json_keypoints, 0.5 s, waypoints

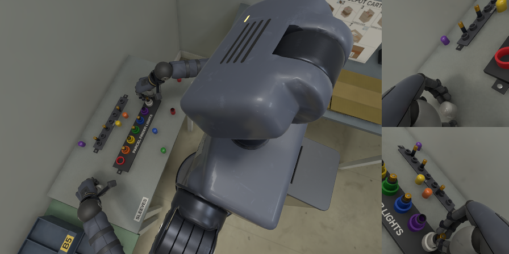R 487 -166 934, 0 0 -100, 91 42 0, 4, tips 16 37 124, 25 55 125, 6 56 125, -10 42 56, -22 41 51. L 474 298 882, 0 0 -100, -97 26 0, 36, tips 15 -21 125, 24 -72 126, 6 -73 126, -10 -40 66, -21 -39 60. Base. Camera 96 153 1777, 14 -31 -94, -90 -44 0
{"right": {"points": [486.1, -166.6, 1054.2, 475.7, -171.4, 934.1, 497.3, -161.3, 934.2], "thumb": [15.5, 36.7, 124.0], "index": [24.6, 55.2, 125.5], "middle": [6.0, 56.0, 124.8], "ring": [-9.9, 42.1, 56.2], "little": [-21.6, 41.4, 51.3]}, "left": {"points": [474.5, 298.2, 1001.8, 447.3, 305.7, 881.8, 501.6, 291.0, 881.8], "thumb": [15.2, -21.4, 124.6], "index": [23.9, -72.5, 125.5], "middle": [6.4, -72.9, 125.6], "ring": [-9.8, -40.3, 65.9], "little": [-21.2, -38.6, 59.5]}, "base": [0.0, 0.0, 0.000]}

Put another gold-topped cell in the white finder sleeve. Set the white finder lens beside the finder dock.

{"right": {"points": [486.0, -166.6, 1049.2, 477.6, -170.5, 929.1, 495.7, -162.1, 929.2], "thumb": [16.9, 49.4, 119.9], "index": [22.8, 48.5, 123.1], "middle": [6.3, 50.4, 122.2], "ring": [-10.4, 41.6, 56.7], "little": [-20.9, 40.6, 52.0]}, "left": {"points": [474.4, 298.4, 1002.1, 447.2, 305.8, 882.1, 501.6, 291.0, 882.1], "thumb": [15.3, -20.7, 125.0], "index": [23.8, -73.0, 125.5], "ring": [-9.9, -40.4, 65.9], "little": [-20.9, -38.7, 59.6]}}
